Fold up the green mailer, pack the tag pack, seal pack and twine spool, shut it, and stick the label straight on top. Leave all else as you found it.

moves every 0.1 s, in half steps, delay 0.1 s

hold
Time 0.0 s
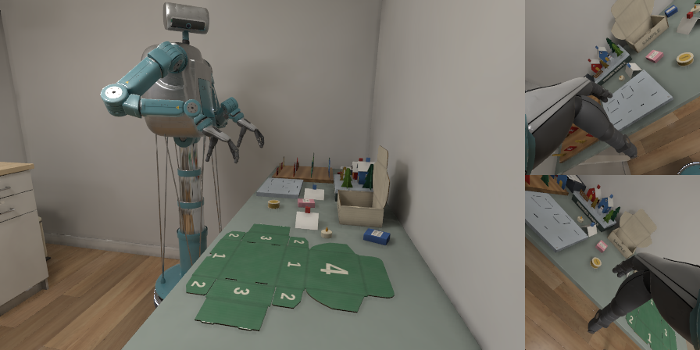C514 R458553538500600500600500490096t515488623i521606624m504606625e363497531 L483549617500600500400500510096t515512623i521394624m504394625e431522684

Le511498504
Le527494514
Le535490517
hold
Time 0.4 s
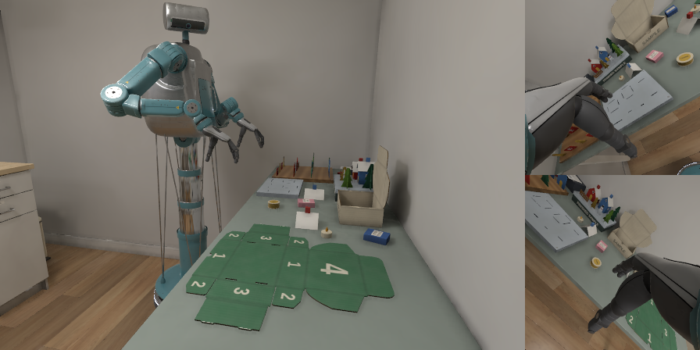C514 R458553538500600500600500490096t515488623i521606624m504606625e363497531 L483549617500600500400500510096t515512623i521394624m504394625e434521686

hold
hold
hold
B500496500
B501491499
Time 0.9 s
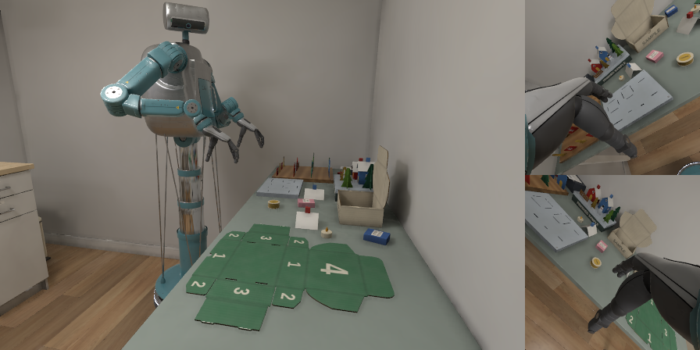C514 R458553538500600500600500490096t515488623i521606624m504606625e363496531 L483549617500600500400500510096t515512623i521394624m504394625e436520687

B501484498
B501478498
B502472498
B502467497
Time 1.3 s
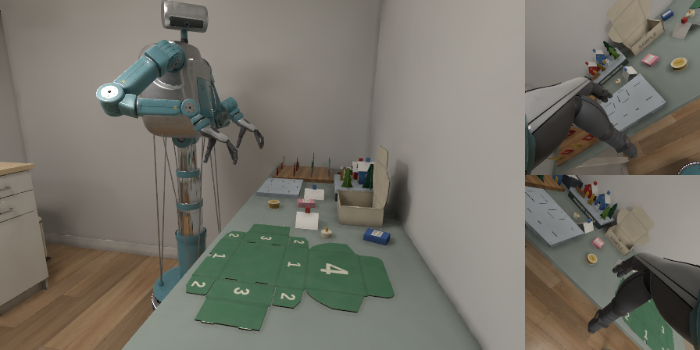C514 R457553530500600500599500490096t515488623i521606624m504606625e362496525 L482549609500600500401500510096t515512623i521394624m504394625e436520680

B502462497
B503457496
B503452496
B503447495
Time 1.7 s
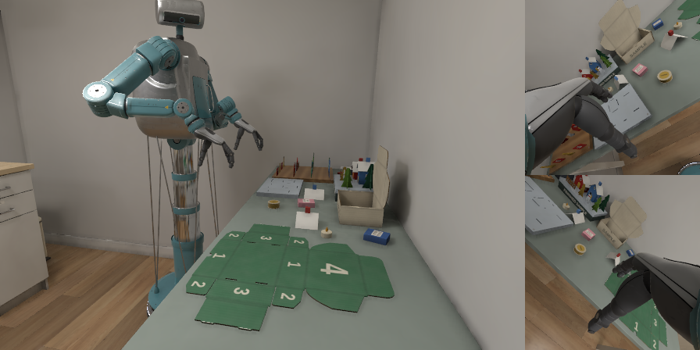C514 R455553511500600500599500489096t515488623i521606624m504606625e360496508 L481549590500600500401500511096t515512623i521394624m504394625e436520663

B504443495
B504440495
B504437495
B504435494
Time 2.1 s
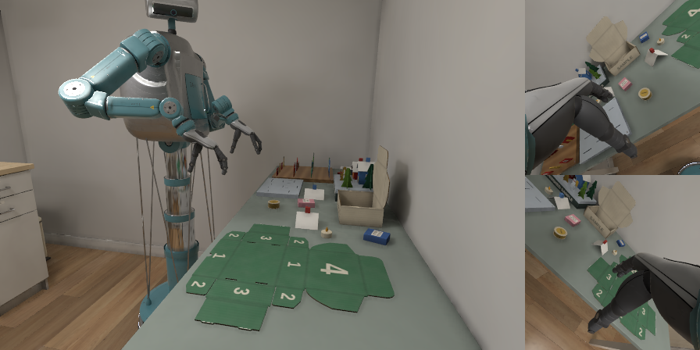C514 R453553484500600500599500487096t515488623i521606624m504606625e357496483 L480549562500600500401500513096t515512623i521394624m504394625e435520637

B504433494
B504431494
B504429494
B504429493
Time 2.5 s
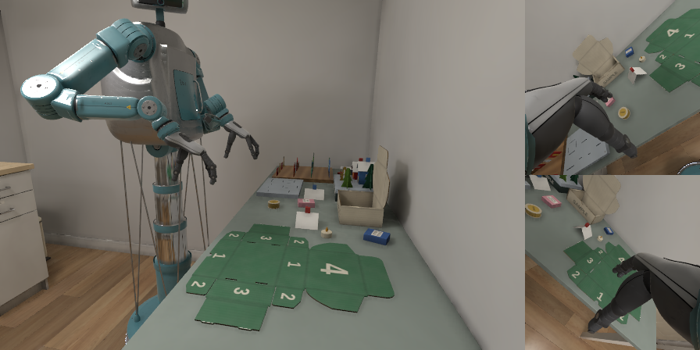C514 R449553457500600500599500486096t515488623i521606624m504606625e353496454 L477549534500600500401500515096t515512623i521394624m504394625e434520606

B504429493
B504430494
B505431494
B505432494
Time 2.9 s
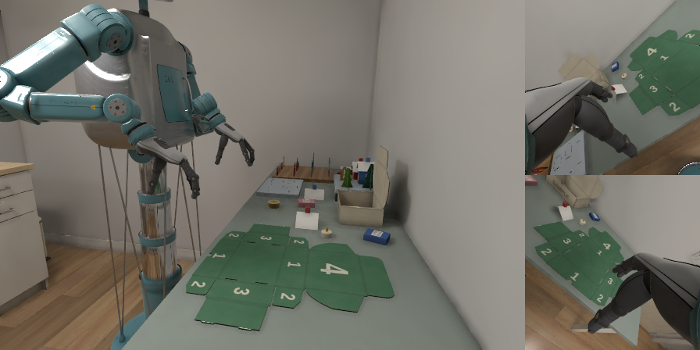C514 R443553420500600500599500483096t515488623i521606624m504606625e348496423 L473549496500600500401500517096t515512623i521394624m504394625e432520573

B504434494
B503437495
B503441495
B504444495
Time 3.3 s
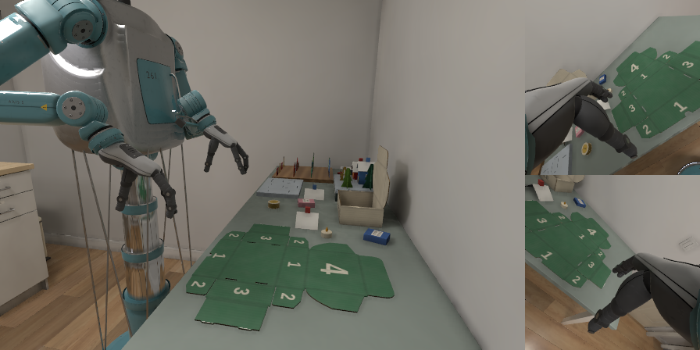C514 R438553389500600500598500482096t515488623i521606624m504606625e343496394 L470549466500600500402500518096t515512623i521394624m504394625e430520543

B504448495
B503452496
B502456496
B502461497
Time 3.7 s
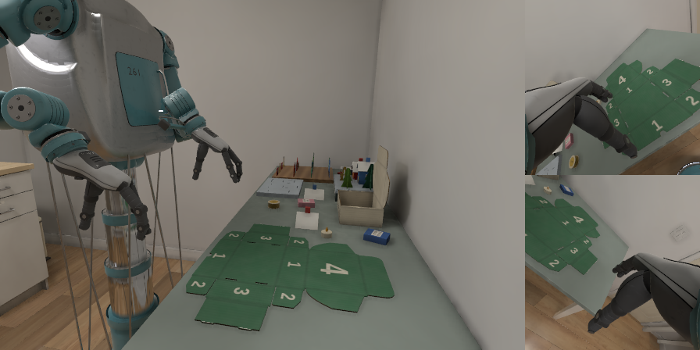C514 R434553366500600500598500480096t515488623i521606624m504606625e338496371 L467549442500600500402500520096t515512623i521394624m504394625e427520519

B502467497
B502473497
B502479498
B501485499
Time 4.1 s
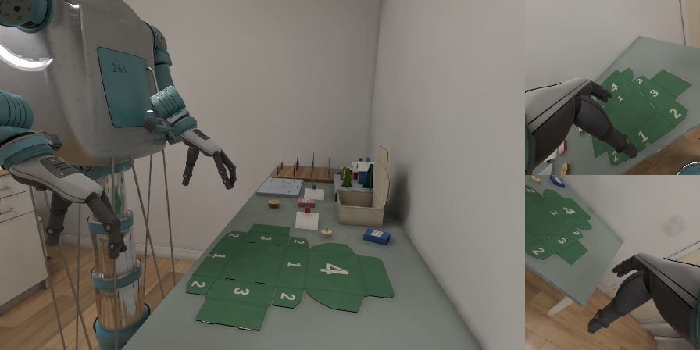C514 R431553353500600500598500479096t515488623i521606624m504606625e335496356 L464549428500600500402500521096t515512623i521394624m504394625e426520503

B501491499
B500496500
hold
hold
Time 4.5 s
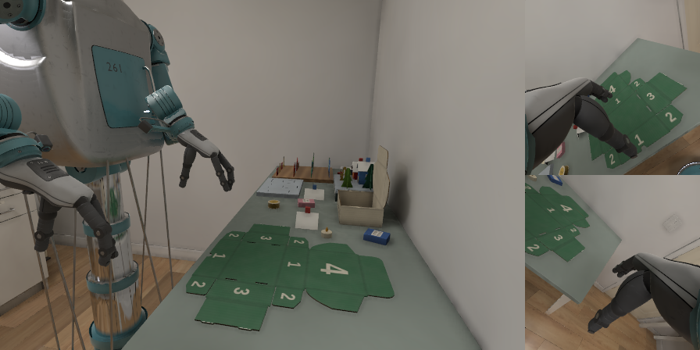C514 R430553348500600500598500479096t515488623i521606624m504606625e334496352 L464549424500600500402500521096t515512623i521394624m504394625e425520498

hold
hold
hold
Ri499500500m500493500
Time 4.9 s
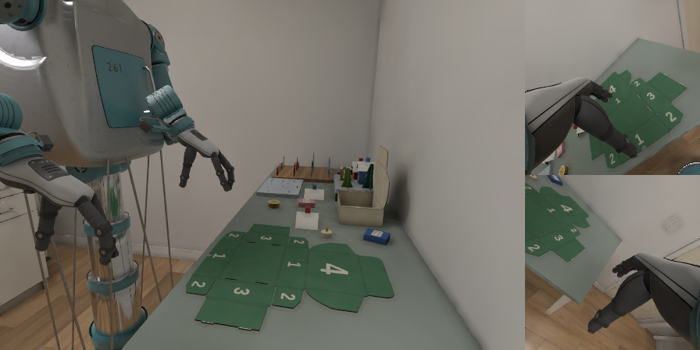C514 R430553348500600500598500479096t515488623i521606624m504606625e334496352 L464549424500600500402500521096t515512623i521394624m504394625e425520498

Ri497500500m500467494
Ri495500500m501444473
Ri495500500m502448456
Rm502470460
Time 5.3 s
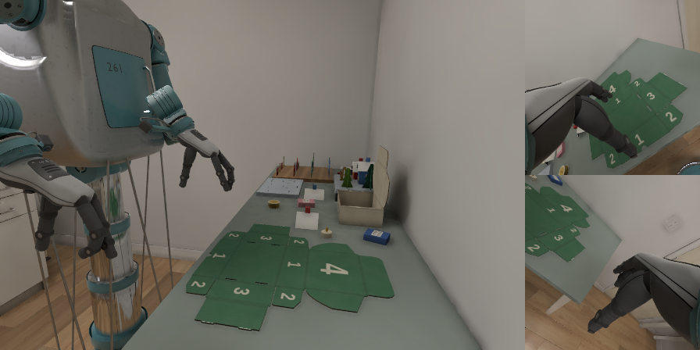C514 R430553348500600500598500479080t515488623i517605624m504561611e334496352 L464549424500600500402500521096t515512623i521394624m504394625e425520498

Rm501491477
Rm500497491
Rm500500494
hold
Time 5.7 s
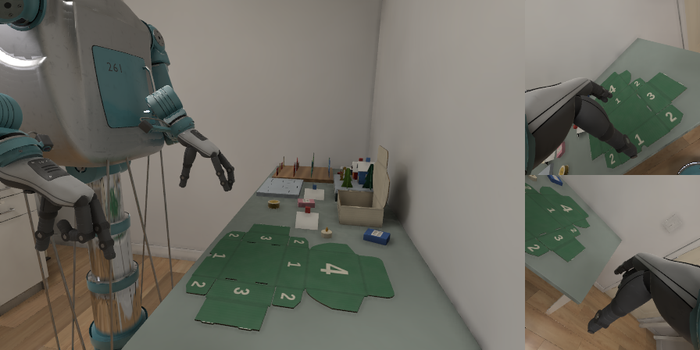C514 R430553348500600500598500479071t515488623i515605624m506543578e334496352 L464549424500600500402500521096t515512623i521394624m504394625e425520498

hold
R514496536500496498500t500505502i500490502 L512498510500516500500t500496501i500505501m500505500
R528492575500492498500t500510502i500484501 L524494523500532500500t500490501i500510501m500511500
R535488592499492496500t500511501i500484497 L533494529500538500500t500489501i500512501m500512500
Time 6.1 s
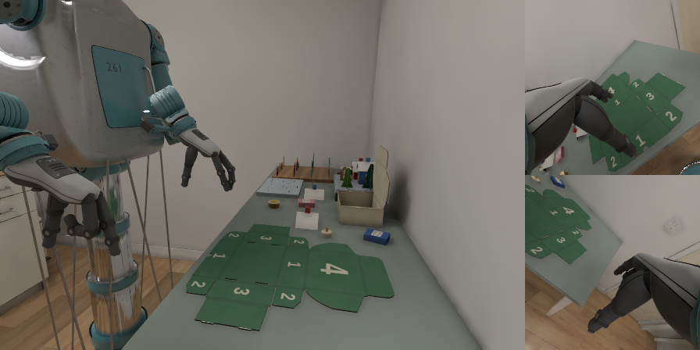C514 R432553353501600500598499481067t515490624i515600625m506544574e335498353 L465548425500600500404500528096t515510624i521398625m504396625e426520500

R535488592499490496500t500511500i500488491 L533494529500538500500t500487500i500512500m500512500
R534490588501490496500t500509496i500495492 L530494526500538500500t500488500i500511500m500512500
R534490586502490498500t500510491i500497493 L530492524500538500500t500488500i500511500m500512500
R534490588502490498500t500509494i500497498 L532494525500538500500t500496500i500501500m500501500
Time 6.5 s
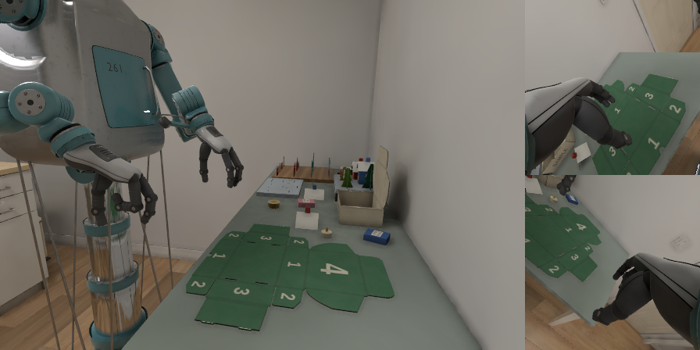C514 R440550372503600500599497488045t516504623i515584617m506544574e342508359 L472547431500600500416500554067t515494624i521413626m504412625e433519511

R536490589501492496500t500511502i500489497m500500498 L534494525500538500500t500487500i500507500m500503500
R534490590501492496500t500499501i500500499m500499500 L534494523498538500500t500497500i500504500m500504500
R530490588499490496500t500500496i500502500 L532494521500538502500t500497500i500504500m500505500
R530490588499490496500t500504495i500499500m500500499 L534494521500538500500t500499500i500502500m500501500
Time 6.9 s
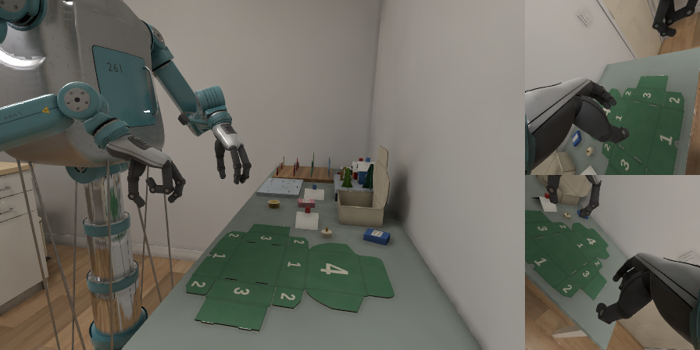C514 R447548391506600500600494494034t516512621i515579614m506543574e352517369 L479546436500600500435500576052t515485625i521420626m504417625e441514521

R532490588501490496500t500498497i500502500m500501500 L535494519500538500500t501487498i500509499m500503499
R534490588502490498500t500499500i500500499 L537496516500538500500t499500500i500501500m500502500
R534490588502490498500t500502500i500497499m500500499 L537494514500538500500t500503500
R538488587501490496500t500499499i500501500m500500501e565514526 L537494514500538500500
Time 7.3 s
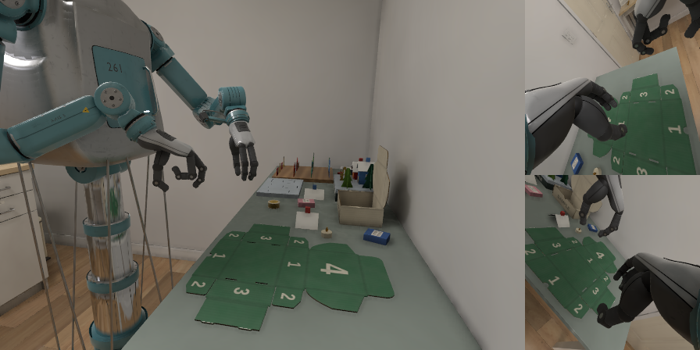C514 R455546410508600501600492502036t516511617i515581614m506544574e362523380 L487544440501600500459500591043t515481624i521424625m504420625e449507527

R542490585501490496500t500499496i500503500e582506495 L538496510500538502500i500498500
R545490580499492496500e595500487 L539496506500538502500
R545490580501492496500t499499498e598494493 L540496500500538500500
R536490585502490498500e591490502 L538498496500538500500
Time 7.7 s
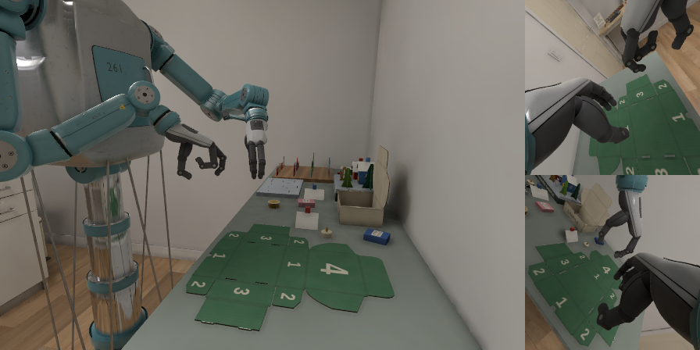C514 R464544428511599501599489508037t516511613i515583614m506544574e379525383 L495543441500600500485500599050t515486624i521421626m504420625e456500527

R524492587502490498500e567492524 L535498492500538500500
R512492573501490496500e538496535 L529498491500530500500
R506494552501490496500 L521500493500520500500
R502498528 L512500496500510498500
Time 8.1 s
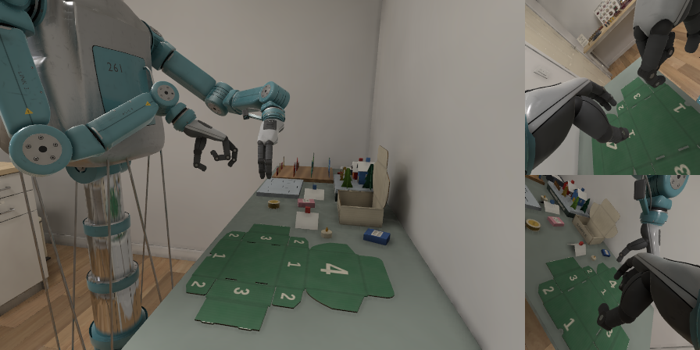C514 R469542445513599502598487515037t515511614i515583614m506544574e393523387 L502543440500600500510500600050t515486624i521421626m504420625e462495519

L504500497500504498500
hold
hold
hold
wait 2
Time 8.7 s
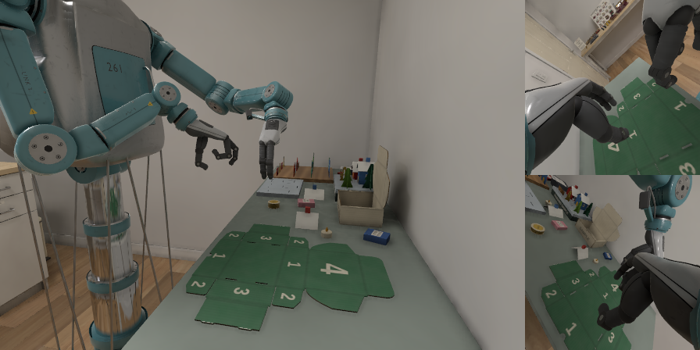C514 R469542447514599503598486517037t515511614i515583614m506544574e394523389 L503543439500600500513500599050t515486624i521421626m504420625e463494516

R500502500 L500502500
R500510500e500510500 L500510500e500512498
R500522500e502522500 L500522500e497528496
R500532500e502534500 L500534500e497542496
R500540500e500540500 L500540500e497548496
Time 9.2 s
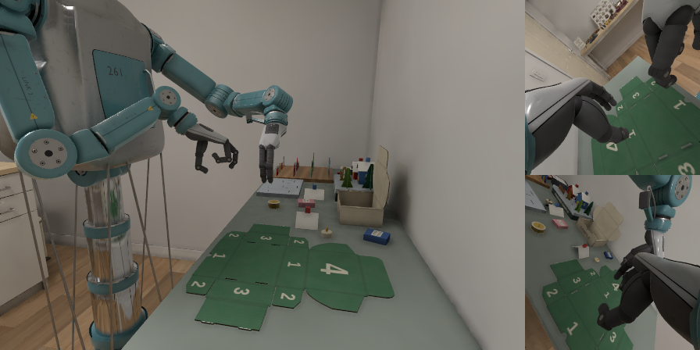C514 R469545447514599503598486517037t515511614i515583614m506544574e394525389 L503547439500600500513500599050t515486624i521421626m504420625e462497516

R500550500e498544498 L500550500e495552495
R500554500e498544498 L500552500e497552494
R500548500e500544500 L498548500e500548498
R500542500e500544500 L500542500e500546500
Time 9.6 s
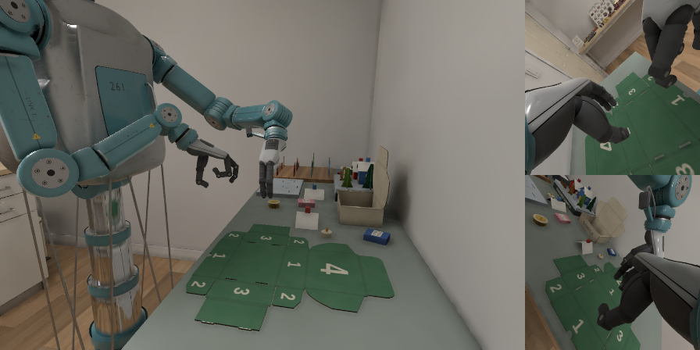C514 R469556447514599503598486517037t515511614i515583614m506544574e394534389 L503557439500600500513500599050t515486624i521421626m504420625e461508515

R500540500e500542500 L500542500e500546498
R500538500e502542500 L500540500e502544498
R500540500e502542500 L500540500e502544500
R500540498e502542500 L502538500e502546500
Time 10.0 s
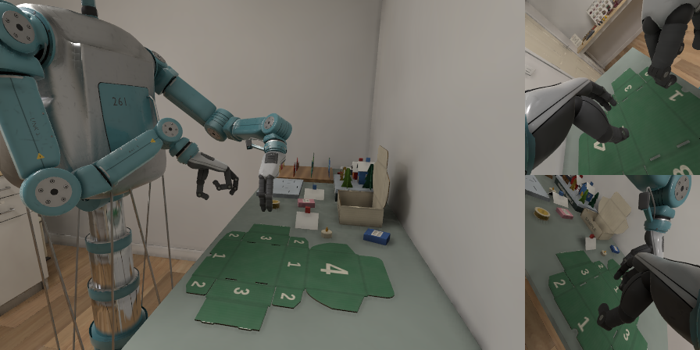C514 R469564447514599503598486517037t515511614i515583614m506544574e394544389 L503566439500600500513500599050t515486624i521421626m504420625e461518515

R500542500e502544500 L500540500500500502500e502546500
R500542500e502544502 L500542500e502548500
R500542500e502544502 L500544500e502548500
R500542500e502544502 L500544500e500548502
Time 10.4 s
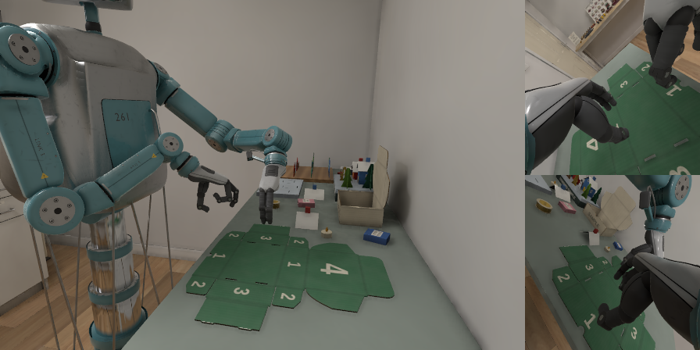C514 R469574447514599503598486517037t515511614i515583614m506544574e394553388 L503575439499600500513500599050t515486624i521421626m504420625e462528515

R500544500e502544500 L500544500e500548502
R500544500e502544500 L500544500e500548502
R500540500e502544502 L500540500e502548502
R500540500e502544502 L500540500e503548504
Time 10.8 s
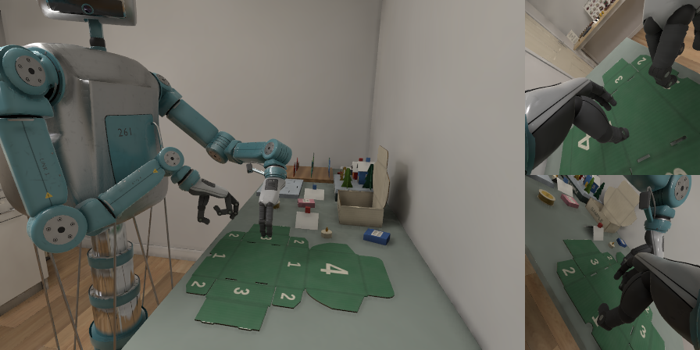C514 R469582447514599503598486517037t515511614i515583614m506544574e395562388 L503583439500600500513500599050t515486624i521421626m504420625e462538515

R500542500e502544502 L500542500e503550504
R500536500e504544501 L500536500e503548504
R500526500e507540503 L500524500e505542503
R500512500e507524503 L500512500500500498500e503526504
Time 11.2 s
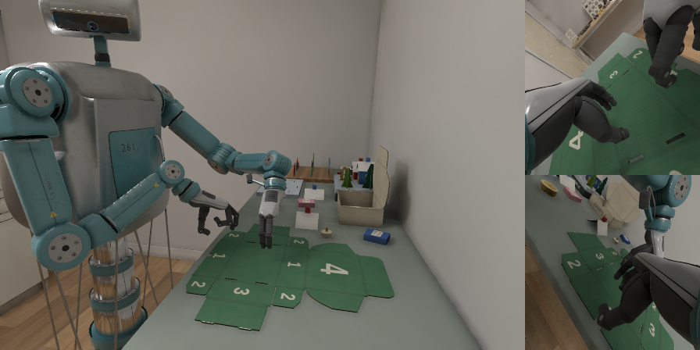C514 R469591447514599503598486517037t515511614i515583614m506544574e395572388 L503592439499600500513500599050t515486624i521421626m504420625e463548516

R500504500
hold
hold
hold
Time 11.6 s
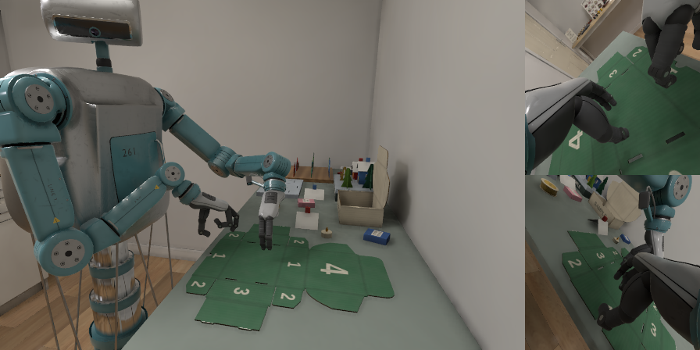C514 R469591447514599503598486517037t515511614i515583614m506544574e396575389 L503593439501600500512500599050t515486624i521421626m504420625e463552517

hold
R498510500 L498512500
R498516500 L496522503
R498520500 L496526503
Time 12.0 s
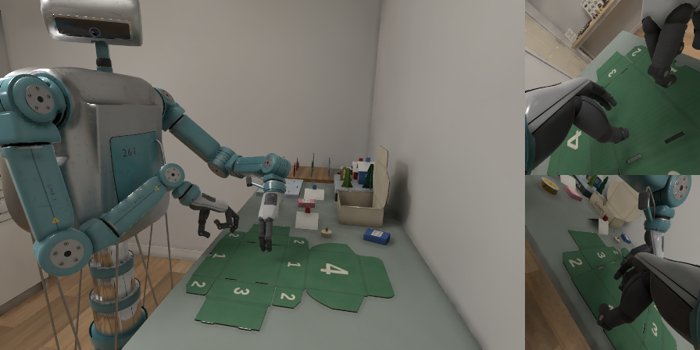C514 R469593447514599503598486517037t515511614i515583614m506544574e395575389 L503595440500600500513500599050t515486624i521421626m504420625e463552517

R500518502 L498526502500500502500
R498518502 L496528503
R498518500 L496528503
R498520500 L496528503
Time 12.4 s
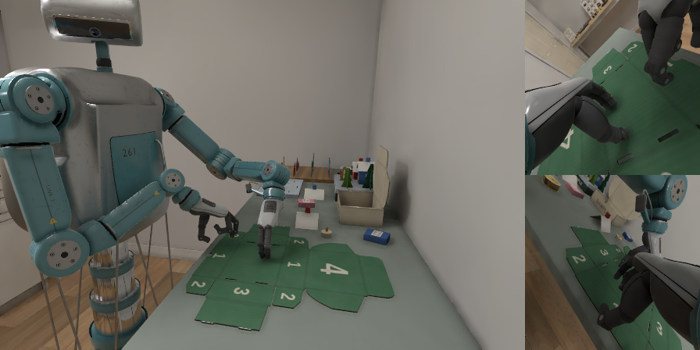C514 R468597447514599503598486517037t515511614i515583614m506544574e394575388 L502600440499600500513500599050t515486624i521421626m504420625e461553516

R498518502 L494530503m500499500
R500512502 Li500499500
L495532505i500498500
hold
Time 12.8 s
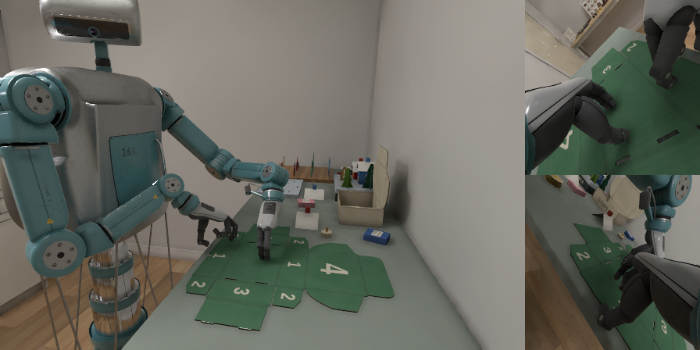C514 R468600448514599503598486517037t515511614i515583614m506544574e393575388 L502601440500600500512500599051t515487624i521422625m504421625e461554516

Lt500498501m500498501
Li500497501
hold
Li500496501
Lm499497501
Lt500497500
L497532505
Li501495500
hold
R506502499 Li501495500
hold
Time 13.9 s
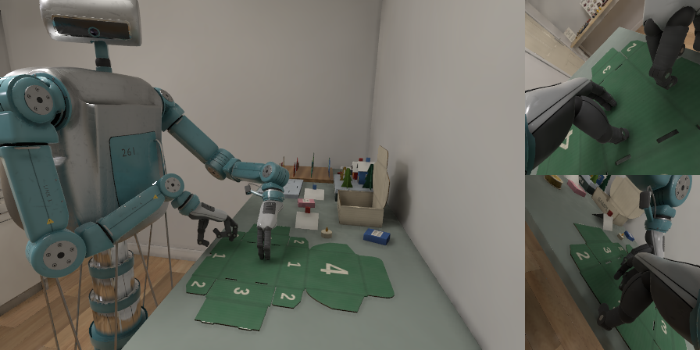C514 R468599448514599503598486517037t515511614i515583614m506544574e393575388 L502601440500600500512500599051t515487624i521421625m504421625e461554516

Lm500497501
hold
Li500495501
hold
R504508497 L495532505
R508520497 L493536505t501497500m500497501
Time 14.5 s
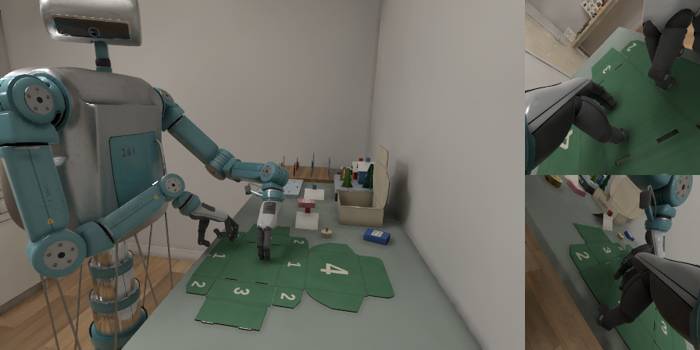C514 R468600448514599503598486517037t515511614i515583614m506544574e393575388 L502601440500600500512500599051t515487624i521420625m504420625e461554516

R510522496 L493538505
R512514498 L491542506
R516506498
R521504495 L491542506t501497501
